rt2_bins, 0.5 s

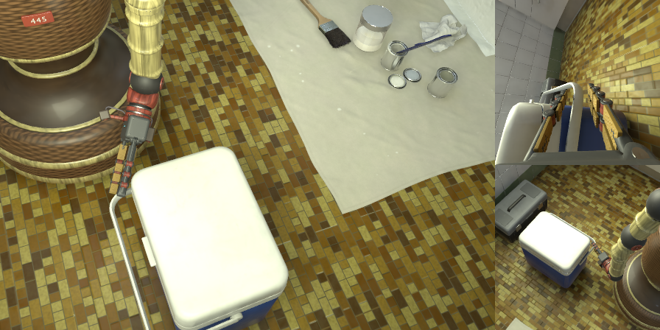R 445 67 236, 75 -48 -45, -56 -11 -82, 45. Camera 1048 61 1340, -44 26 -86, 36 93 9

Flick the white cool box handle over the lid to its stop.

0 100 139 168 128 129 129 40
